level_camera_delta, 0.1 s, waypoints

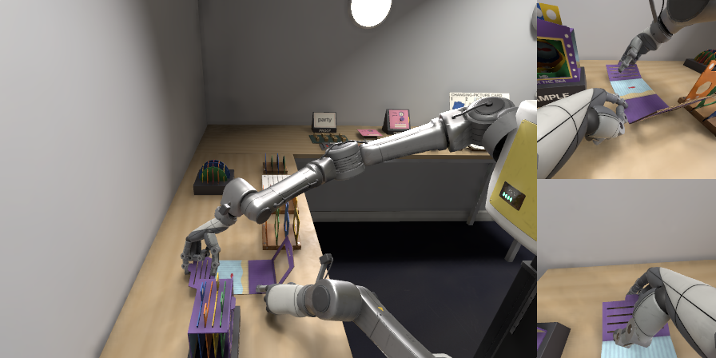R -172 599 617, 1 82 -58, -95 20 26, 39, tips 12 13 134, 16 91 136, 7 47 81, -11 43 72. L 54 637 572, 10 76 65, 100 -9 -4, 0, tips 27 -85 102, 31 -116 132, 6 -43 70, -10 -40 64. Base. Camera 1496, 1 46 89, 100 -2 0

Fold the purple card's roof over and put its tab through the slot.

R506486499500505501499t500501500i500498500m500500500r500500500 L501503500500501498500t500500501i497503501m500501499r500500500 B500500500
